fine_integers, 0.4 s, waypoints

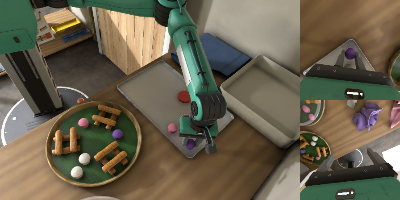R 568 -107 1052, 0 0 -100, 0 -100 0, 110. L 658 533 821, 0 -1 -100, -44 -90 1, 32. Base. Camera 889 240 1475, -54 28 -79, 38 92 6
56770,-10667,105200,31398,1,-37,11000,65832,53275,82057,30507,-7022,82,3185,0,0,0

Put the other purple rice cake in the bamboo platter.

56764,-10713,105200,31387,5,-21,11000,63373,49965,84057,29145,-11470,92,3084,3,-4,0
